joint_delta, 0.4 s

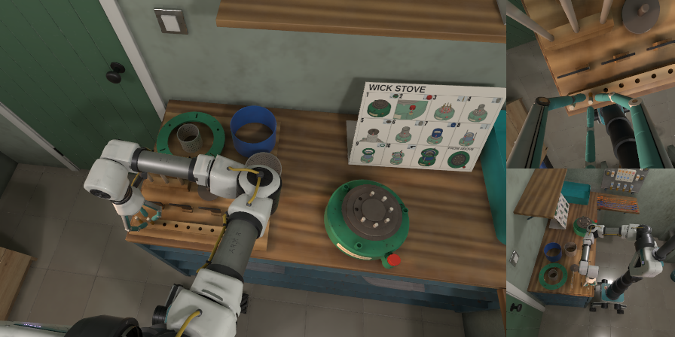R joints 70 16 -86 104 -109 93 44, 362 80 937, 0 0 -100, -73 -69 1, 22, tips 0 -18 200, 15 9 199, -15 9 200. Torso joints 463. Base. Camera 109 -331 1893, 44 10 -89, 14 -99 -4

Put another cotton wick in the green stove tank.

R494500494495492492497499t500500500i500500500m500500500
